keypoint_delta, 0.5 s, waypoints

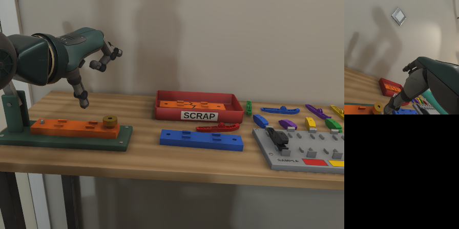R -121 152 505, 22 73 64, 43 -66 61, 71, tips 15 -12 123, 15 104 124, 6 43 74. Camera 1080, 2 40 91, 100 -5 0

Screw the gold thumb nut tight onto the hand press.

R480497482548480528517445517t500500500i500502500m500500500
